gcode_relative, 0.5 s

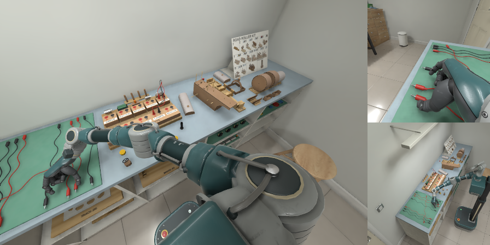R 487 295 829, -53 24 -82, 17 97 17, 48, tips 15 4 124, 15 90 124, 7 43 74, -10 40 66, -22 39 60. Base. Head -36 52. Camera 116 -44 1396, 50 -36 -79, -58 -81 0

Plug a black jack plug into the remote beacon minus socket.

G91 G1 X3.9 Y-28.7 Z17.6 A-3.5 B0.1 C2.0 S47.6
